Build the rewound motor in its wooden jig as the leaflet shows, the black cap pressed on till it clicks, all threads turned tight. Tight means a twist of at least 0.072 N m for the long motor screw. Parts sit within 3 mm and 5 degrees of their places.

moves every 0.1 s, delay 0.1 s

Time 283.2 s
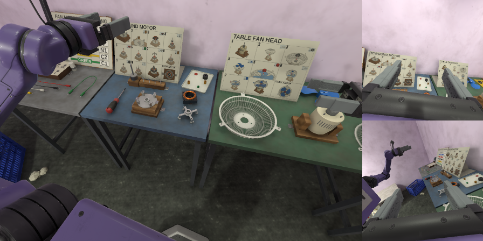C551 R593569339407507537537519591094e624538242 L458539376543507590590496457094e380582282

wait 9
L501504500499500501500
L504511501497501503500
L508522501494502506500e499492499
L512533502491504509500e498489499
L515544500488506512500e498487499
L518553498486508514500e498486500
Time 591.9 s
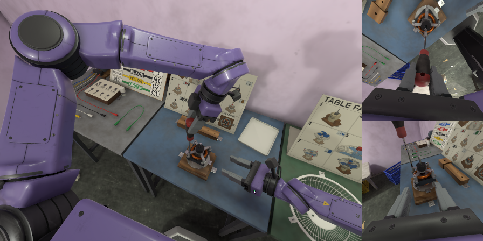C551 R546639317425534557561500580055e634574234 L512601332466594494516500401031e449533323

hold
hold
R506495495 L500499500500496500500
R512490491 L500497500500494500500
R517485487 L500493500500494500500
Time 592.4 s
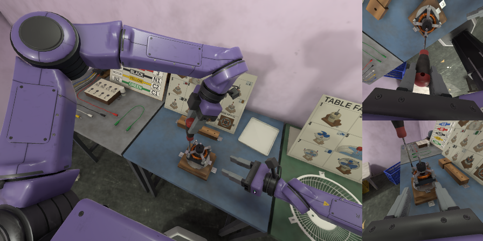C551 R546639317425534557561500580055e635574233 L512601332466594492523500403031e449533323

R518483485 L499489500500496499500
R519483484 L493489504502497496500
R519483484 L485494509503497492500
R517485486 L473509517505496485500
R514487489 L462523524507494479500
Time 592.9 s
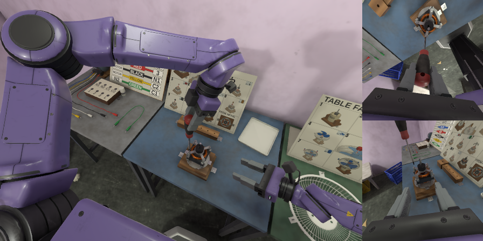C551 R554632311425534557561500579055e635565224 L510598333470595491530500405031e444533323

R508492493 L457535529509493474500
R503496497 L456539532511491472500
L461542533513490469500
L466542534515488467500
L473543533517486466500
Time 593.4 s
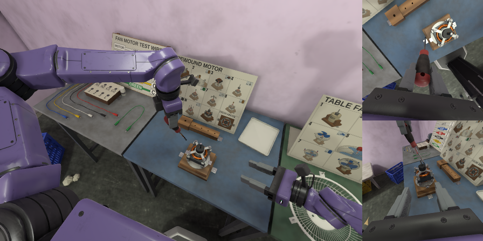C551 R558629308425534557561500579055e636561219 L494611344506600503540500408031e411548319

L479542532519484466500
L486542528521482468500
L492540522522481470500
L496536511520482475500
L499532502517484480500
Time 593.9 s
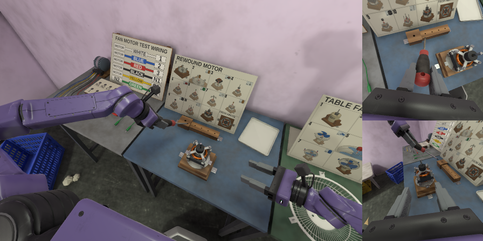C551 R558629308425534557561500580055e636561219 L485629358545582535560501420031e387570300

L499529496514486484500
L498529492513487486500
L495531488512487489500
L493533482512486490500
L490534478512486491500
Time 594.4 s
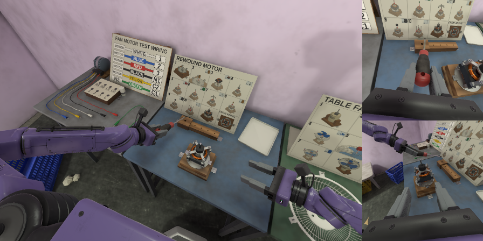C551 R558629308425534557561500580055e636561219 L484642357552559562576501435031e384575294

L485537471512485491500
L482540467511485492500
L483541470508488494500
L488539478506492496500
L493534489503496498500
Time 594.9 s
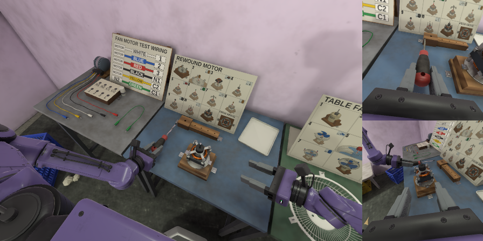C551 R558629308425534557561500580055e636561219 L478658345543543580588500453031e390580304

L498528495e517517515
L500517498
L500508499
hold
hold
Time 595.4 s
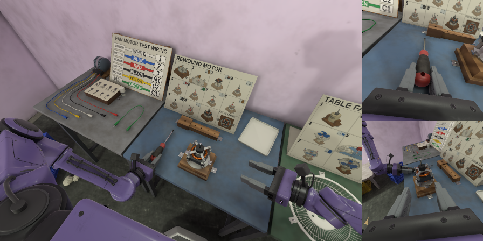C551 R558629308425534557561500580055e636561219 L476668342540540582590499456031e397586310

hold
L500500500500500500521
hold
hold
hold
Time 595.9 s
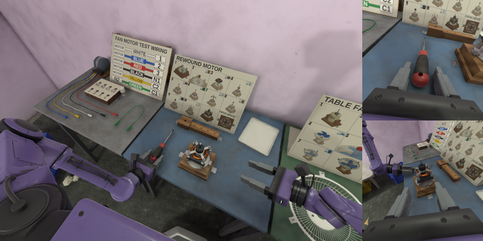C551 R558629308425534557561500580055e636561219 L476669342541540582590500456052e397586310

L500497500
L500487500
L501475502
L504465508
L508459517
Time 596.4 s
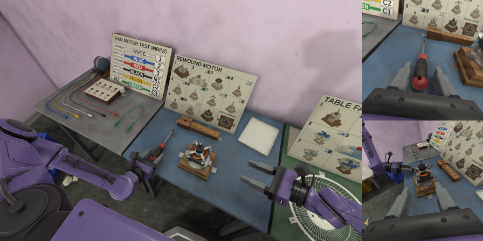C551 R558629308425534557561500580055e636561219 L476664343540540582590500456052e395584308

L513457528
L517458535
L518460537
L517465533
L512473525
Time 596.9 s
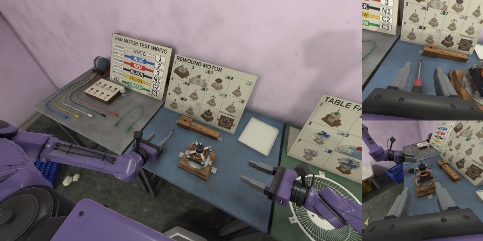C551 R558629308425534557561500580055e636561219 L482647355540540582590500456052e390578304

L508482517
L504491509
hold
hold
hold
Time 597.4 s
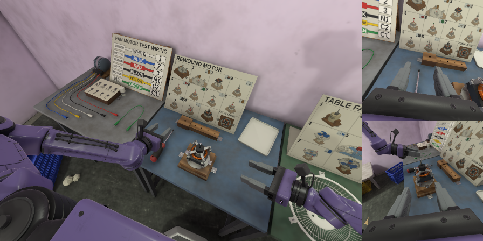C551 R558629308425534557561500580055e636561219 L485641360540540582590500456052e391576305

hold
hold
hold
hold
hold
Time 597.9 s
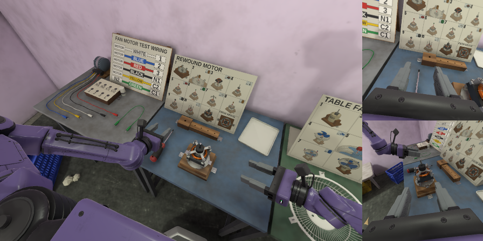C551 R558629308425534557561500580055e636561219 L485641361540540582590500456052e391576305

hold
hold
hold
hold
hold
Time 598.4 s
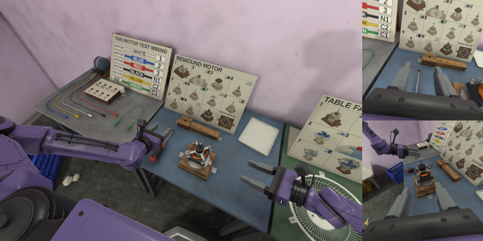C551 R558629308425534557561500580055e636561219 L485641360540540582590500456052e391576305

done
